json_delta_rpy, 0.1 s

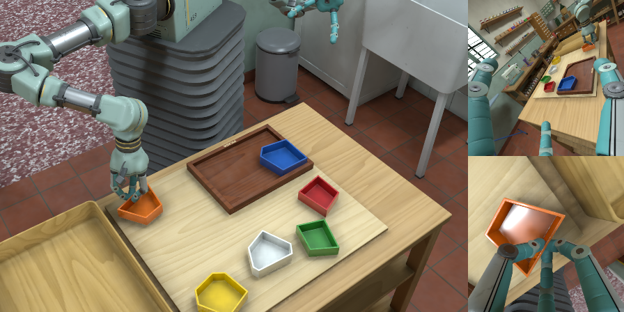R 210 -546 49, 2 -17 -99, -99 10 -3, 0, tips 0 -10 146, 6 4 145, -5 4 146. L 439 91 296, 11 -99 -7, -99 -10 -11, 142, tips 0 82 147, 71 -41 147, -71 -41 147. Base. Camera 858 -1209 1038, -34 64 -69, 88 47 0

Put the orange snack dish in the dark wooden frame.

{"right": {"position": {"x": 4.4, "y": 3.0, "z": 16.1}, "rotation": {"roll": -0.2, "pitch": -0.1, "yaw": 2.5}, "grip": 0.22}}
